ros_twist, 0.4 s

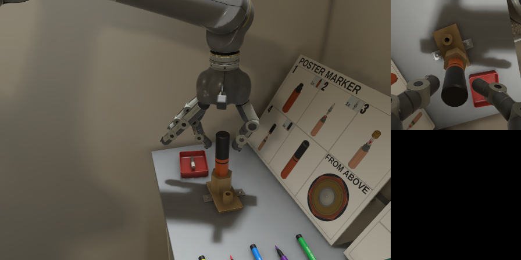R 706 51 148, 0 0 -100, -87 49 0, 44, tips 0 -35 176, 30 123 159, 0 33 178, -30 122 159. Camera 453 -491 519, 29 82 -50, 94 -34 -2

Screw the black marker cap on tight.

twist: {linear: {x: 0.000, y: -0.001, z: 0.142}, angular: {x: 0.00, y: 0.00, z: 0.00}}
gripper: {position: 0.060}
thumb: {thumb_x: 0.000, thumb_y: -0.005, thumb_z: 0.000}
index: {index_x: 0.000, index_y: 0.003, index_z: -0.003}
middle: {middle_x: 0.000, middle_y: 0.004, middle_z: 0.000}
ring: {ring_x: 0.000, ring_y: 0.003, ring_z: -0.003}
